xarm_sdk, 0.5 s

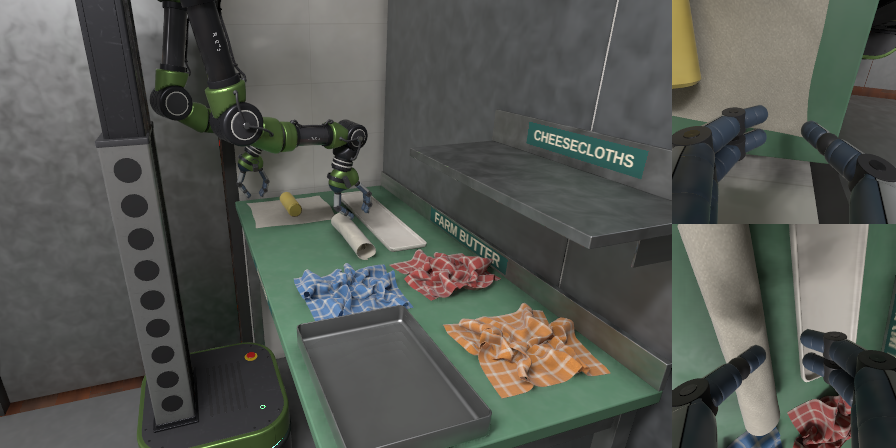R 491 -102 893, 39 -1 -92, 92 -3 39, 31, tips 0 -25 145, 12 23 147, -12 23 147. L 238 302 851, 6 0 -100, -100 0 -6, 29, tips 0 24 146, 12 -22 147, -12 -23 147. Base. Camera 36 -1312 1393, 28 88 -39, 95 -31 -1
right.set_servo_cartesian([490.6, -102.2, 893.4, 156.7, 0.0, 88.4])
right.set_gripper_position(206)
right.move_thumb(0.0, -24.6, 145.4)
right.move_index(11.5, 22.6, 146.5)
right.move_middle(-11.5, 23.5, 146.6)
left.set_servo_cartesian([238.3, 301.8, 851.3, -176.7, -0.1, -89.8])
left.set_gripper_position(198)
left.move_thumb(0.0, 24.0, 145.9)
left.move_index(11.5, -22.4, 147.0)
left.move_middle(-11.5, -22.6, 146.9)
base.move(0.0, 0.0, 0.0)

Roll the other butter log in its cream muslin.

right.set_servo_cartesian([468.4, -8.6, 893.1, 162.8, 0.0, 90.4])
right.set_gripper_position(204)
right.move_thumb(0.0, -24.8, 145.2)
right.move_index(11.5, 22.5, 146.5)
right.move_middle(-11.5, 23.4, 146.7)
left.set_servo_cartesian([238.3, 302.1, 851.2, -176.6, -0.2, -89.8])
left.set_gripper_position(199)
left.move_thumb(0.0, 23.6, 145.9)
left.move_index(11.5, -22.3, 146.9)
left.move_middle(-11.5, -22.1, 146.8)
base.move(0.1, 0.0, 0.0)
